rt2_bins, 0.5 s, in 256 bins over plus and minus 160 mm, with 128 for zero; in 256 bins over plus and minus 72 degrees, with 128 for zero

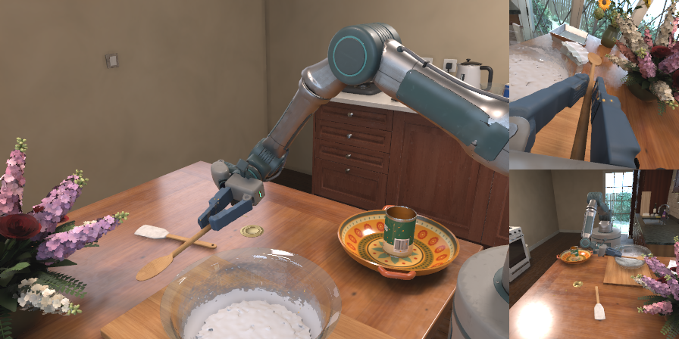R 668 179 194, -7 95 -30, 99 9 6, 10. Camera 45 725 644, 61 -70 -37, -76 -65 -3

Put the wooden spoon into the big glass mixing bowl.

0 45 118 133 109 126 144 234
